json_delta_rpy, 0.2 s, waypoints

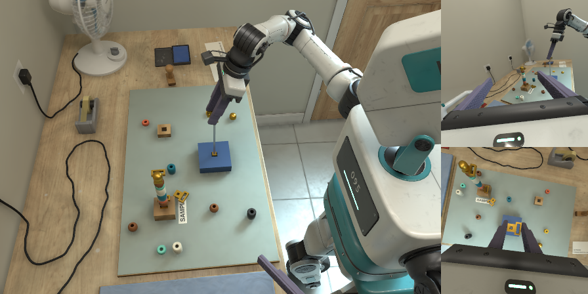R 426 -317 229, 34 1 -94, 1 -100 0, 38. L 424 175 293, 56 -83 -7, -83 -55 -6, 128. Base. Camera 488 386 1015, -7 -60 -80, -99 11 1

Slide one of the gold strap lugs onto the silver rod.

{"right": {"position": {"x": -0.6, "y": 0.2, "z": -4.4}, "rotation": {"roll": 0.0, "pitch": 0.0, "yaw": -0.4}, "grip": 0.22}, "left": {"position": {"x": 0.1, "y": -0.2, "z": 0.0}}, "base": {"forward": -0.1, "left": 0.0, "turn_left": 0.0}}
